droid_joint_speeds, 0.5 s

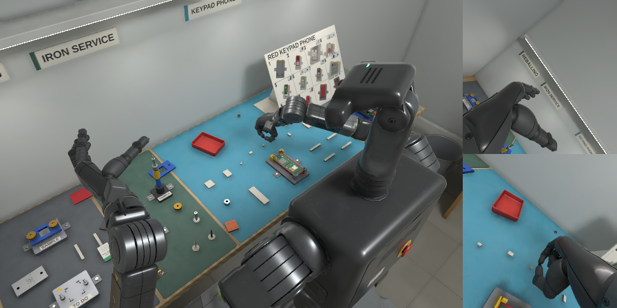R joints 43 46 -43 106 36 -75 41, 523 -245 846, 0 0 -100, 100 3 0, 0, tips 18 36 106, 19 55 108, 7 44 64, -10 41 58, -22 41 52. L joints 20 55 47 141 68 -74 113, 361 340 1299, 70 -71 7, -72 -70 0, 96, tips 15 12 123, 21 -106 124, 4 -106 125, -13 -107 122, -28 -104 102. Torso joints 276. Base. Camera -148 469 1743, 54 -45 -71, -63 -78 1

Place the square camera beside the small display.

[-0.29, 0.24, 0.07, 0.56, -0.09, -0.13, 0.32, 1.00, 0.000, 0.000, 0.000, 0.000, 0.000, 0.000, 0.000, 0.000, 0.000, 0.000, 0.000, 0.000, 0.000, 0.000, 0.000, 0.00, 0.00, 0.00, 0.00, 0.00, 0.00, 0.00, 0.00, 0.000, 0.000, 0.000, 0.000, 0.000, 0.000, 0.000, 0.000, 0.000, 0.000, 0.000, 0.000, 0.000, 0.000, 0.000, 0.000, 0.000, 0.000, 0.000]
